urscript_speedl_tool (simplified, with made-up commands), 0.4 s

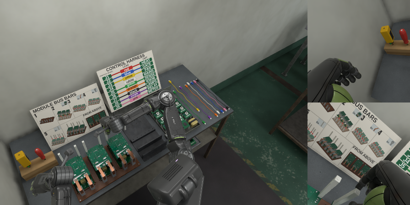R -221 1126 690, -4 100 2, -59 -5 81, 12, tips 15 28 125, 15 66 125, 6 44 72, -10 40 65, -21 39 59. L -376 958 313, 0 100 0, 99 0 -13, 65, tips 15 -6 124, 21 -87 125, 4 -87 125, -13 -87 122, -28 -90 109. Base. Camera 1339, 4 78 63, 100 -5 0

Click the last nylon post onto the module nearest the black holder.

right: speedl(in_tool([-0.054, 0.035, -0.075, 0.05, -0.01, 0.01]), a=5)
right: rq_move(224)
right: set_thumb([0.000, 0.000, 0.000])
right: set_index([0.000, 0.000, 0.000])
right: set_middle([0.000, 0.000, 0.003])
right: set_ring([0.000, 0.000, 0.000])
right: set_little([0.000, 0.000, 0.000])
left: speedl(in_tool([0.000, 0.000, 0.000, 0.00, 0.00, 0.00]), a=5)
left: rq_move(80)
left: set_thumb([0.000, 0.000, 0.000])
left: set_index([0.000, 0.000, 0.000])
left: set_middle([0.000, 0.000, 0.000])
left: set_ring([0.000, 0.000, 0.000])
left: set_little([0.000, 0.000, 0.000])
set_base([0.000, 0.000, 0.000])
